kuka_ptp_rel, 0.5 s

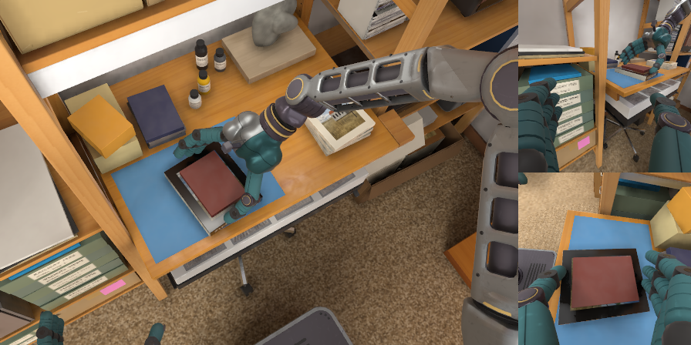R joints 17 41 15 105 22 34 -30, 685 -23 68, 8 66 -75, 99 3 14, 175, tips 0 -103 232, 37 101 235, 0 100 235, -37 104 235. L joints 75 46 7 129 76 71 -99, 487 354 54, 82 -57 -7, -57 -82 3, 202, tips 0 120 232, 37 -117 234, 0 -117 234, -37 -117 234. Torso joints 21. Camera 243 171 1173, 33 -26 -91, -51 -86 6

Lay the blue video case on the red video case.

R: PTP_REL {A1 -0.50, A2 -1.29, A3 -0.16, A4 -0.17, A5 -0.10, A6 1.20, A7 0.93}
R: GRIP(175.5)
R: SET_ring({ring_x 0.0, ring_y -2.0, ring_z 0.1})
